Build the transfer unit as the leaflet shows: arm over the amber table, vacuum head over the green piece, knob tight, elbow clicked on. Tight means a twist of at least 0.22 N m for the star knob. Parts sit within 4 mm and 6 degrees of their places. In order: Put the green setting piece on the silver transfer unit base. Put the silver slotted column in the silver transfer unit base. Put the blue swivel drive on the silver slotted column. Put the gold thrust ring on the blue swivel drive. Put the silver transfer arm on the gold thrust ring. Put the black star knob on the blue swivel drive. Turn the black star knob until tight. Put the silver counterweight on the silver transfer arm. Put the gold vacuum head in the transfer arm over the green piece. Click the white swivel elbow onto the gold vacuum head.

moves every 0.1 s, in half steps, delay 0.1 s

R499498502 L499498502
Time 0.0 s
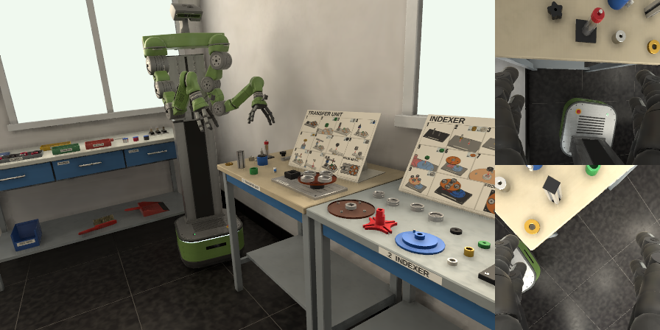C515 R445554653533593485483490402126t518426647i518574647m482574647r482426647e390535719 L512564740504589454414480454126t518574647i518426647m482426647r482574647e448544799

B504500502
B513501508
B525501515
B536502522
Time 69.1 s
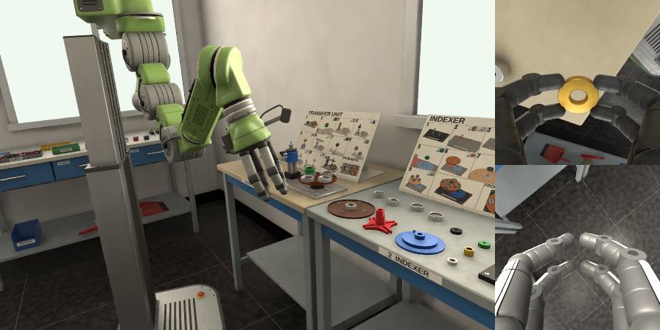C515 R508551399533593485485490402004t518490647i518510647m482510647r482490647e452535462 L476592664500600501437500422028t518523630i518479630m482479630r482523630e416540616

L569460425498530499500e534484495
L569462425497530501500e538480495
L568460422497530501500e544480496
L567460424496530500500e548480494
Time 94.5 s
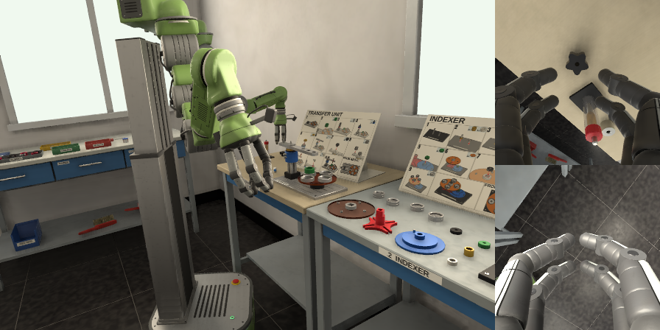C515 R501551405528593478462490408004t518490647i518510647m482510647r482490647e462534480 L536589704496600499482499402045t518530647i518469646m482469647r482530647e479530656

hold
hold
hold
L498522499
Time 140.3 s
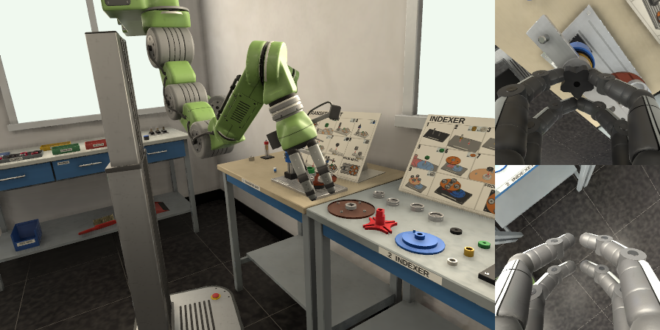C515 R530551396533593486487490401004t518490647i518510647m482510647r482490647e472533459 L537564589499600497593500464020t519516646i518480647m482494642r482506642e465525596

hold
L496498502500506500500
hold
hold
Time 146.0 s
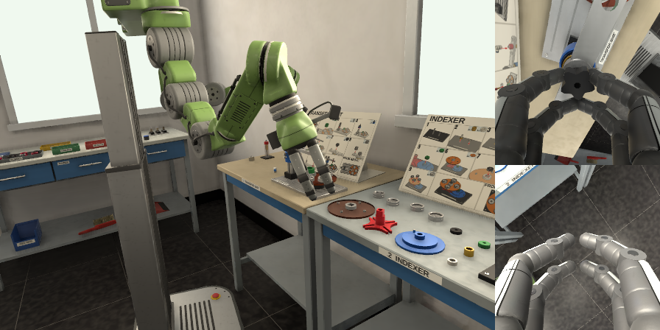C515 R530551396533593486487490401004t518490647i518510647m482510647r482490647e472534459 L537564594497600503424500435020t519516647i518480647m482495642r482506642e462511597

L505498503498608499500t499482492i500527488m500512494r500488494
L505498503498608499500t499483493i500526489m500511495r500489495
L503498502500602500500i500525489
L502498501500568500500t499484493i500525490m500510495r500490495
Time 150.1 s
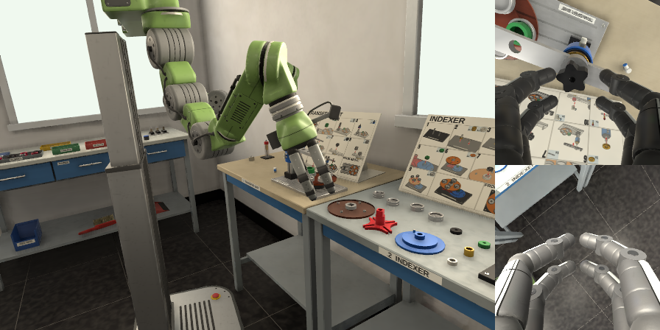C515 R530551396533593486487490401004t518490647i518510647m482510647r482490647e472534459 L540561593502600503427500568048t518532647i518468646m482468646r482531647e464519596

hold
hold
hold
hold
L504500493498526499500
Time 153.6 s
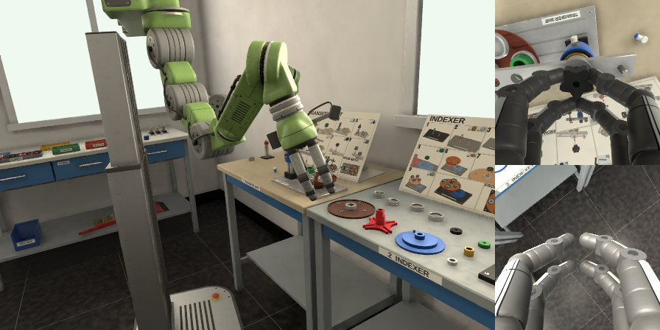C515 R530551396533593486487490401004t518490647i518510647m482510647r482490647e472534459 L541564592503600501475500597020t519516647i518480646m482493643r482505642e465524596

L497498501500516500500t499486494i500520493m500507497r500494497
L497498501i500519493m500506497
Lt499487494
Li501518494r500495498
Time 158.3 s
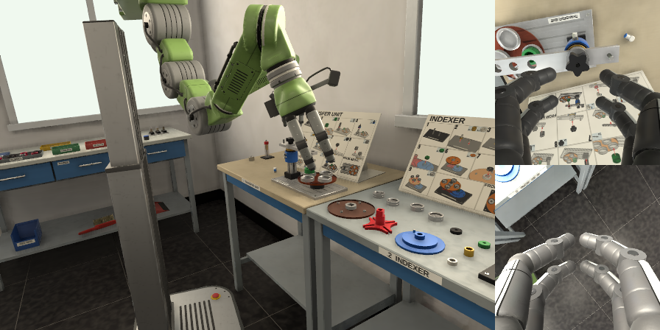C515 R530536396533593486487490401004t518490647i518510647m482510647r482490647e472518459 L541549593503600502469499595048t518532646i518468647m482469646r482531647e465509596

R497496501
hold
L492488509t500504500i500496500m500495500r500505500
L486470522500498500500
Re501502498 L477468544498482503500e487462518
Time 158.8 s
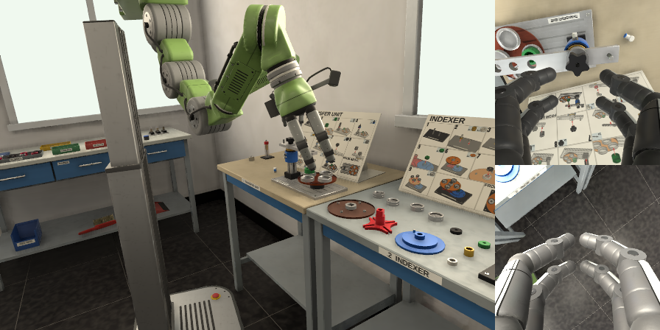C515 R530536396533593486487490401004t518490647i518510647m482510647r482490647e472518459 L540548593503600502469499595049t518533646i518468647m482468646r482532647e465508596

Re501504498 L465488568494458510500i500498500e482456529
L457512584490440515500
L455528590488432516500
L455534590486430515500
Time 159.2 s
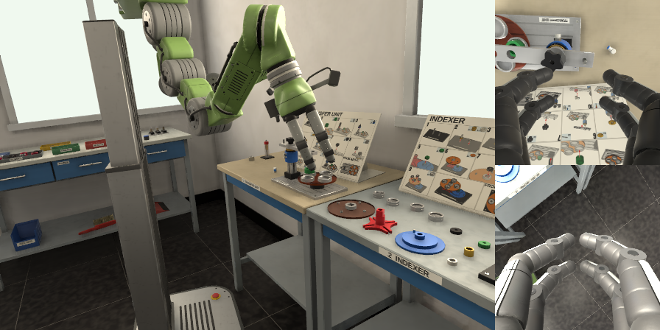C515 R529536396533593486487490401004t518490647i518510647m482510647r482490647e472518459 L534545605497600498446500584055t518536646i518464647m482464646r482536646e461502602

L454536589484428514500
L454536589483428513500
L454534589482428510500
L452536588481430507500
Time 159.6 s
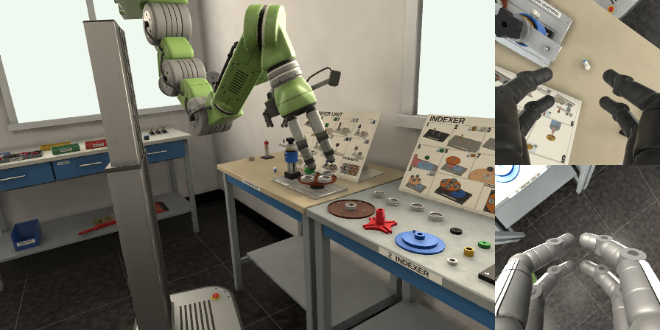C515 R530536396533593486487490401004t518490647i518510647m482510647r482490647e472518459 L526553623492598483412500547055t518536646i518464647m482464646r482536646e458500611

L452536588482430503500
L452536588481430500500e466522540
L452536588479430499500
L451536585480430494500
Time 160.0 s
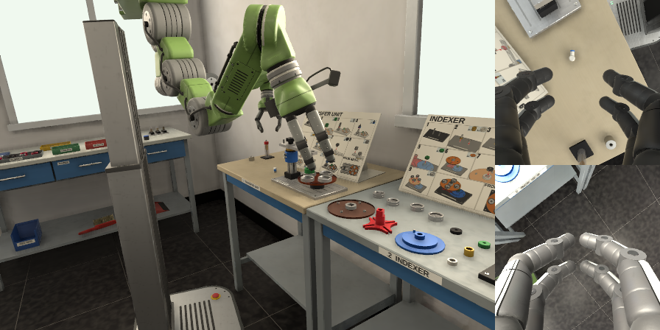C515 R530536396533593486487490401004t518490647i518510647m482510647r482490647e472519459 L517560640501595467400500498055t518536646i518464647m482464646r482536646e451503620

L451536585481430493500
L450536584482428491500
L450536584483428489500
L450538584487430487500
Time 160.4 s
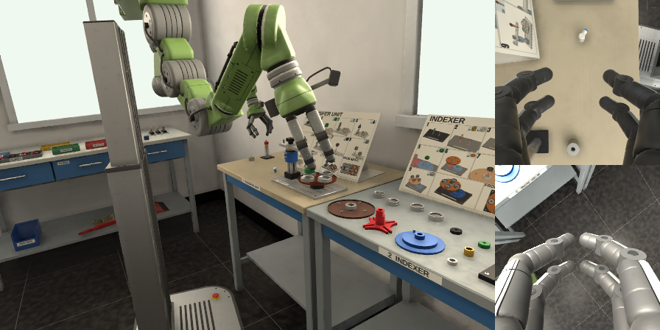C515 R530536396533593486487490401004t518490647i518510647m482510647r482490647e472519459 L509568658523588459414500450056t518536646i518464647m482464646r482536646e443507626

L450538584489430484500
L452538583490428482500
L453542579491428480500
L456546574496432481500
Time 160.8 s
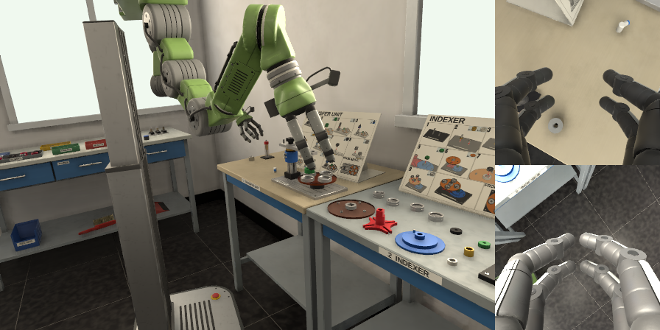C515 R530536396533593486487490401004t518490647i518510647m482510647r482490647e472519459 L500575675551581469449499414056t518536646i518464647m482464646r482536646e433512627

L460550564497436482500
L470550547500448486500
L482548529501466491500
L493534515502484497500
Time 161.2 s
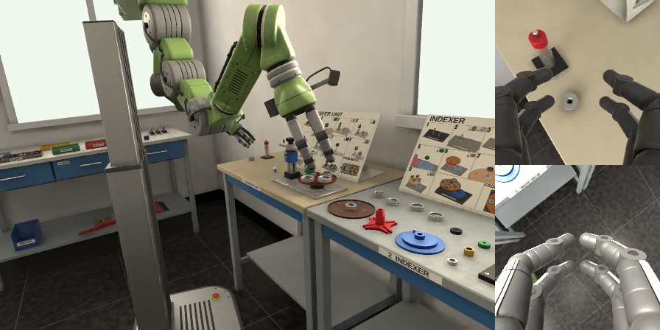C515 R529536396533593486487490401004t518490647i518510647m482510647r482490647e472519459 L492586690570572495494499400056t518536646i518464647m482464646r482536646e427519623

L497518505503494499500
hold
hold
hold
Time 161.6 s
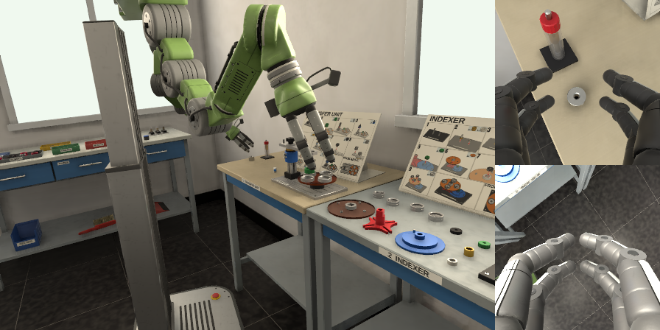C515 R530536396533593486487490401004t518490647i518510647m482510647r482490647e472519459 L492590691570571499498500400056t518536646i518464647m482464646r482536646e426520623

hold
hold
L501500498
hold
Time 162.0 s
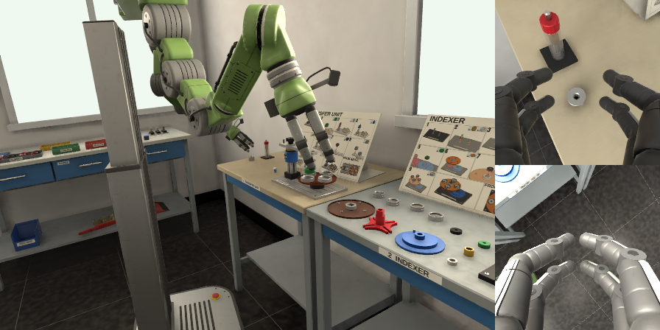C515 R530536396533593486487490401004t518490647i518510647m482510647r482490647e472519459 L492590691570571499498500400056t518536646i518464647m482464646r482536646e426520623

hold
hold
L509520501
L518540502501500498500
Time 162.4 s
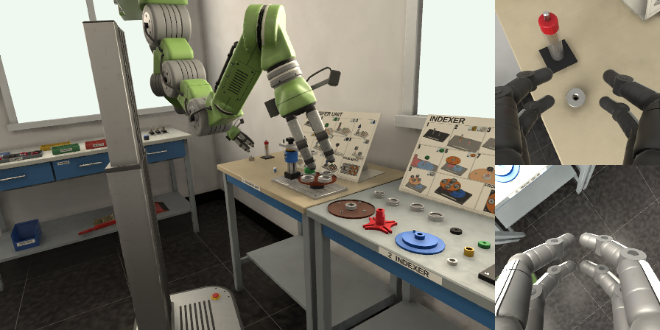C515 R530536396533593486487490401004t518490647i518510647m482510647r482490647e472519459 L492590691570571499498500400056t518536646i518464647m482464646r482536646e426520622

L517554503
L510552504
L503540502500500500500
L500526500
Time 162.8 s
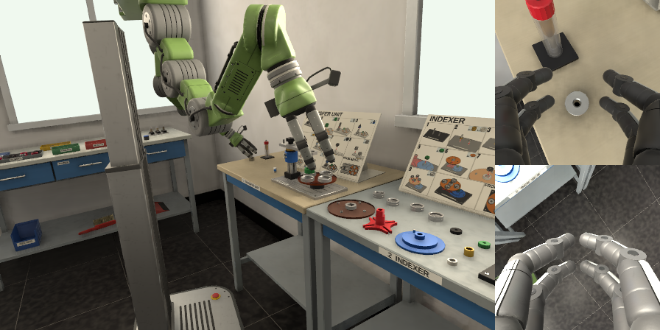C515 R530536396533593486487490401004t518490647i518510647m482510647r482490647e472519459 L496600691571571498498500400056t518536646i518464647m482464646r482536646e428523626

L496514500
hold
L497498501
hold
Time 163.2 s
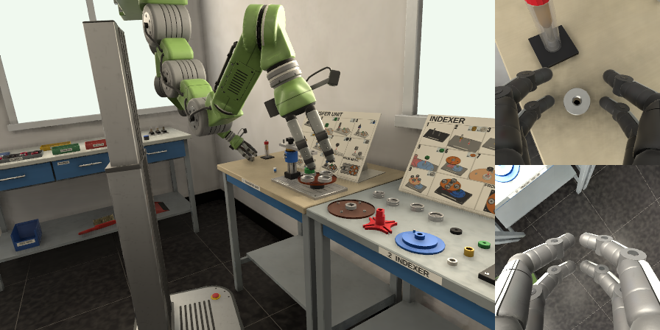C515 R529536396533593486487490401004t518490647i518510647m482510647r482490647e472519459 L496603691571571499498500400056t518536646i518464647m482464646r482536646e429524628

Lt500497500i500503500m500503500r500497500
Lt500492500i500508500m500508500r500492500
Lt500488500i500512500m500512500r500488500
Lt500488500i500512500m500512500r500488500
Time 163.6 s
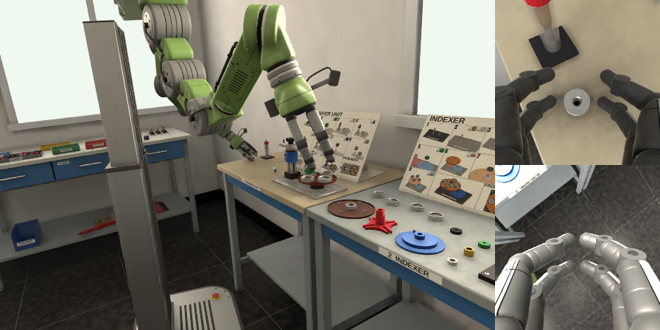C515 R530536396533593486487490401004t518490647i518510647m482510647r482490647e472519459 L496603691571571499498500400046t518530646i518469647m482468647r482531647e429524628

Lt500488500i500512500m500512500r500488500
Lt500498499i500504499m500504499r500496499
Lt500491497i500514495m500515495r500485495
Lt500484493i500524489m500527488r500473488
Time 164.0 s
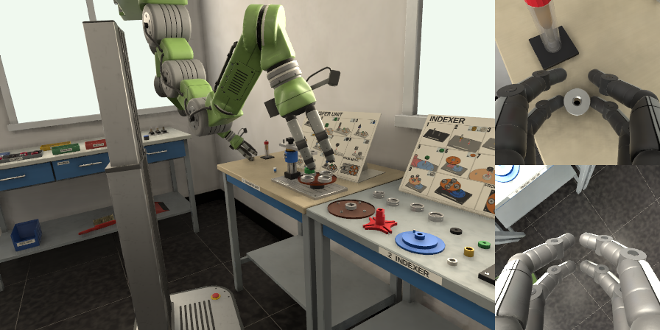C515 R530536396533593486487490401004t518490647i518510647m482510647r482490647e472519459 L496603691571571499498500400023t518519646i518480646m482477647r482522647e429524628

Lt500479490i500530484m500535482r500465482
Lt500486493i500520489m500534483r500466483
Lt500493496i500511494m500531485r500469485
Lt500495497i500508496m500528487r500472487
Lt500496498i500507497m500527488r500473488
Li500506498m500526489r500474489
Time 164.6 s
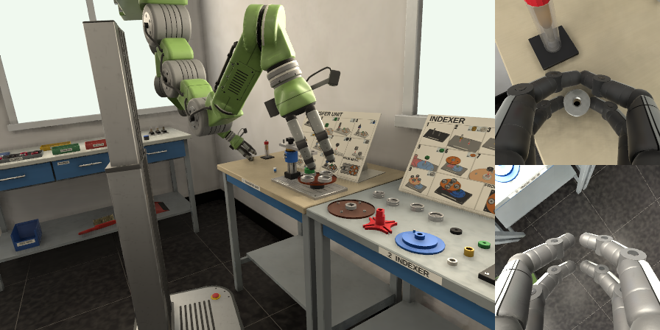C515 R530536396533593486487490401004t518490647i518510647m482510647r482490647e472519459 L496603691571571499498500400000t518508642i518497640m482479646r482521646e429524628

Lr500475489
Lt501496498i500505497m500525489
Li500505498m500525490r500476490
Lm500524490
Lt500497498i500504498
Lt500497499
hold
Li500505498
Lt500496498
Li500504498
Lt500497499m500523491r500477491
Li500503499
Lr500478491
Lm500522491
hold
Lt500498499i500503499m500522492r500479492
Li500502499m500521492
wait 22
L498496499
L500490500
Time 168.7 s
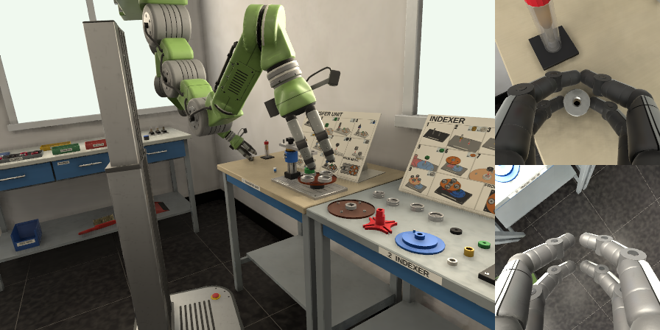C515 R530536396533593486487490401004t518490647i518510647m482510647r482490647e472519459 L496603691571571499498500400000t519509642i518496640m482479646r482521646e429524627

L499476502
L497460501
L497446501
L498440499
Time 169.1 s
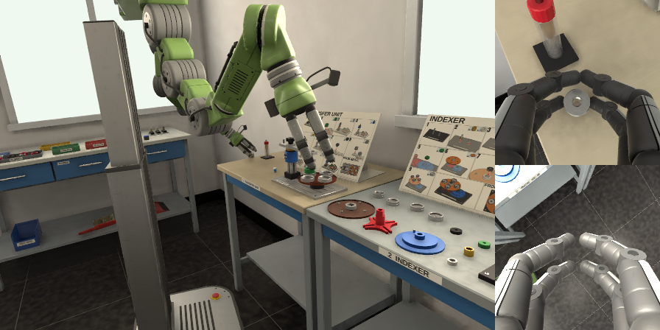C515 R530536396533593486487490401004t518490647i518510647m482510647r482490647e472519459 L496597691571571499498500400000t519509642i518496640m482479646r482521646e428523626

L498460499
L497482501
hold
hold
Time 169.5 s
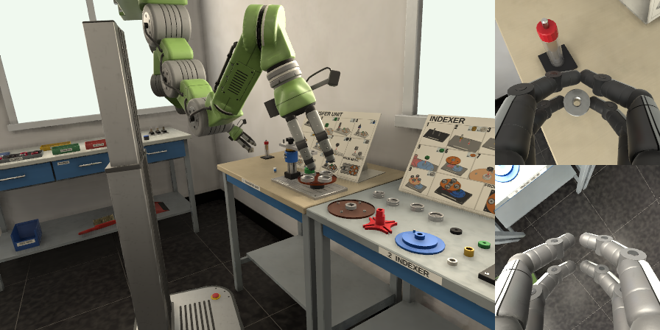C515 R530536396533593486487490401004t518490647i518510647m482510647r482490647e472519459 L496590691571571499498500400000t519509642i518496640m482479646r482521646e428521624

hold
hold
hold
L517488477
L536474454500502500500
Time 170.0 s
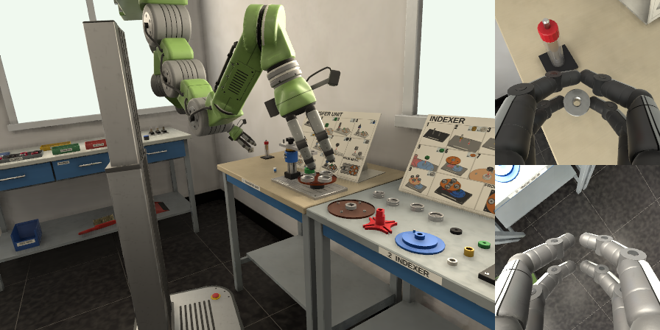C515 R530536396533593486487490401004t518490647i518510647m482510647r482490647e472519459 L496590691571571499498500400000t519509642i518496640m482479646r482521646e428521624

L551464430500508500500
L559456421501516498500
L561454413498524499500
L560452415498528499500
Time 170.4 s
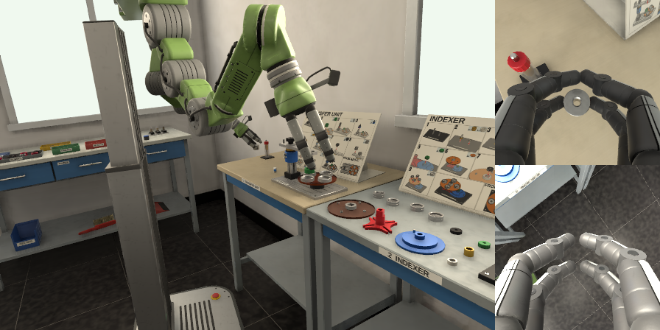C515 R530536396533593486487490401004t518490647i518510647m482510647r482490647e472519459 L505584679570571495493501400000t519509642i518496640m482479646r482521646e427520616

L559452414498530499500
L554452414498532499500
L552454410498532499500
L549452408498532499500
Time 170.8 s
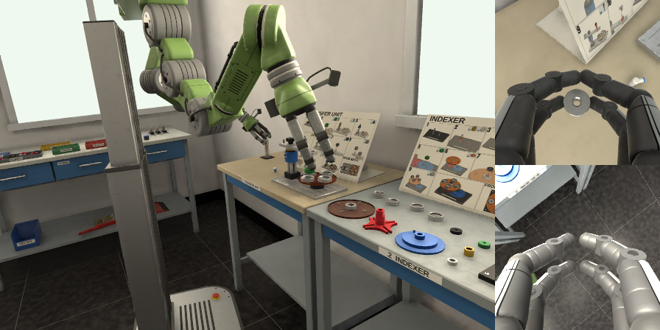C515 R530536396533593486487490401004t518490647i518510647m482510647r482490647e472519459 L517575660568571481473500404000t519509642i518496640m482479646r482521646e429517612

L543452404498532499500
L540450402498532499500
L534452401498532499500
L528452399498532499500
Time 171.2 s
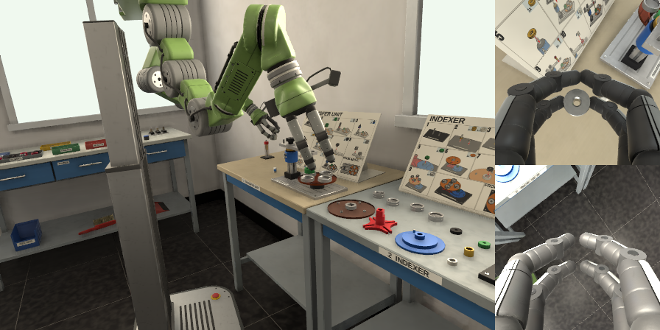C515 R530536396533593486487490401004t518490647i518510647m482510647r482490647e472519459 L526565640562571467453500412000t519509642i518496640m482479646r482521646e430514609

L522454398498532499500
L518454396498530499500
L517462397500528500500e509494489
Re500496500 L514476403500524500500e509514489
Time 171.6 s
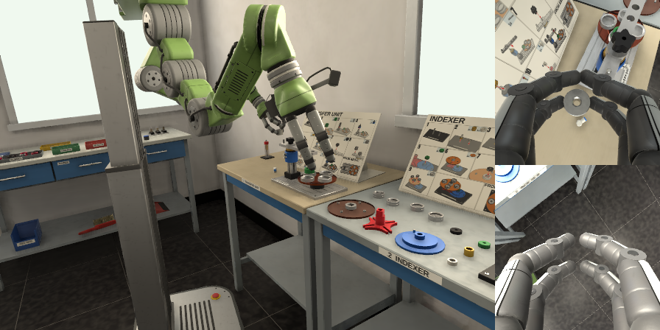C515 R530536396533593486487490401004t518490647i518510647m482510647r482490647e472519459 L531556618554571455436501423000t519509642i518496640m482479646r482521646e431511607

L510500428498516499500
L504520460
L500522486
hold
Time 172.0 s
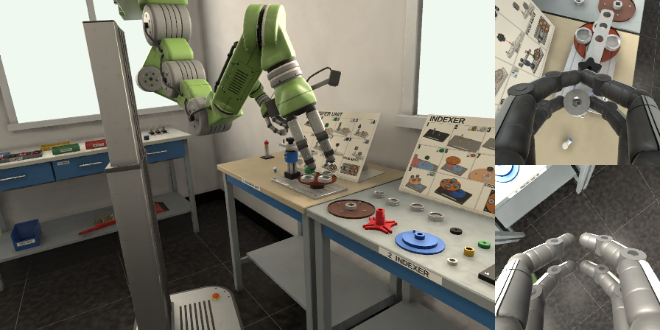C515 R530536396533593486487490401004t518490647i518510647m482510647r482490647e472518459 L534555603549571450427501431000t519509642i518496640m482479646r482521646e432513605

hold
L497498501
hold
L497506501
